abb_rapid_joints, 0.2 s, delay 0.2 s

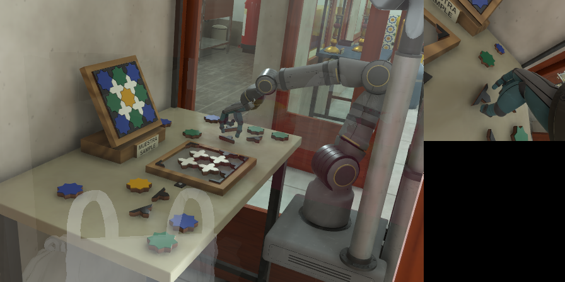R joints -41 -27 -49 128 -34 36 20, 415 -88 29, 0 0 -100, 99 -17 0, 27, tips 13 12 104, 13 66 105, 6 37 62. Torso joints 338. Base. Camera -100 1164 533, 39 -84 -37, -89 -45 8
MoveAbsJ [-41.3,-27.0,-48.6,127.7,-33.7,36.5,20.3], vmax, fine, tool0;
g_MoveTo 27.1;
Set_thumb [12.5,11.9,104.4];
Set_index [12.7,66.2,105.3];
Set_middle [5.6,36.9,62.2];
Set_torso [337.6];
Set_base [0.0,0.0,0.0];

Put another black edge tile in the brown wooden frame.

MoveAbsJ [-40.8,-26.4,-48.9,129.3,-34.0,34.3,21.0], vmax, fine, tool0;
g_MoveTo 19.7;
Set_thumb [12.5,16.9,104.4];
Set_index [12.7,61.2,105.3];
Set_middle [5.6,36.9,62.3];
